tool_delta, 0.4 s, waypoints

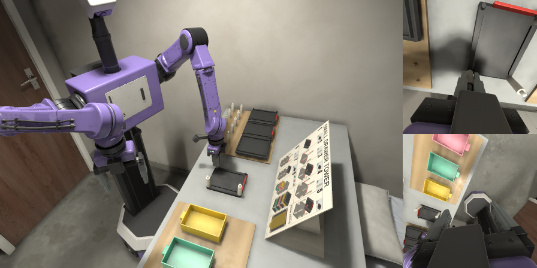R -243 494 432, 0 100 0, -97 0 -24, 94. L 19 768 764, 0 100 0, -37 0 -93, 16. Base. Camera 821, -4 62 79, 100 7 0

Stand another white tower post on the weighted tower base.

R500500500 L500500508500500500484 B500500500
